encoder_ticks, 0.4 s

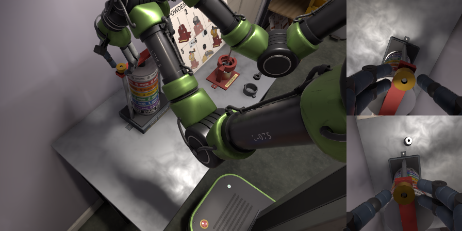R joints -24 23 104 -16 -90 -159, 592 -29 314, 0 0 -100, -100 4 0, 34, tips 0 -26 146, 12 25 146, -12 25 146. L joints -14 20 109 -19 -93 -157, 592 132 312, 0 0 -100, 96 28 0, 33, tips 0 26 145, 12 -25 146, -12 -25 146. Torso joints 800. Base. Camera 170 432 785, 34 -45 -82, -78 -62 2
1777,2312,3229,1861,1026,234,34,0,-26,146,12,25,146,-12,25,146,1890,2275,3285,1833,994,264,33,0,26,145,12,-25,146,-12,-25,146,800,0,0,2048

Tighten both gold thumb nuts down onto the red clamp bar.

1790,2305,3238,1929,1045,146,18,0,-23,145,12,19,147,-12,20,146,1847,2339,3182,1568,797,667,13,0,20,144,12,-21,146,-12,-20,146,800,0,0,2048
